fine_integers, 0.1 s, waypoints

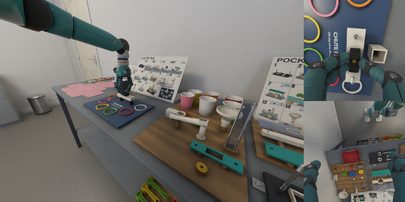R 285 -332 370, 0 0 -100, 0 100 0, 126, tips 0 -75 146, 12 74 147, -12 74 147. L 453 577 76, -4 0 -100, 99 14 -4, 14, tips 0 16 145, 12 -15 146, -12 -15 146. Base. Head 46 24. Camera 172 66 269, 64 66 -41, 72 -70 0
28463,-33176,37016,13,-31406,58,12610,0,-7491,14558,1152,7366,14673,-1151,7366,14673,45317,57703,7648,-20395,-23508,344,1382,0,1563,14482,1152,-1510,14619,-1151,-1547,14585,0,0,0,8002,4193

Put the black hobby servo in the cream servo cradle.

28443,-33110,36999,16,-31515,85,12610,0,-7487,14560,1152,7360,14675,-1151,7360,14675,45322,57702,7019,-20521,-23486,271,0,0,-790,13334,1152,453,13825,-1151,326,13714,-19,-7,1,7943,4193
